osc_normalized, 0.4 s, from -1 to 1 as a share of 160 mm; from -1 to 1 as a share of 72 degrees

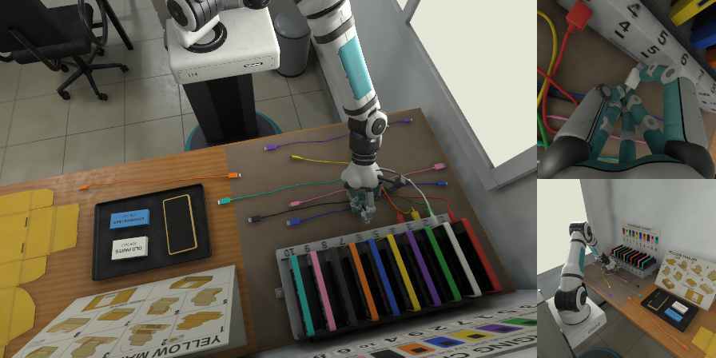R 628 347 845, 61 -6 -79, -28 -95 -15, 0, tips 0 -10 147, 41 -13 146, 5 -5 147, 0 7 150, -7 -2 151. Base. Camera 803 66 1599, -38 6 -92, 20 98 -2

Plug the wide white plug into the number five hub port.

[0.013, 0.004, -0.013, -0.005, -0.003, 0.013, 1.00, 0.000, 0.000, 0.000, 0.000, 0.000, 0.000, 0.000, 0.000, 0.000, 0.000, 0.000, 0.000, 0.000, 0.000, 0.000, 0.000, 0.000, 0.000]
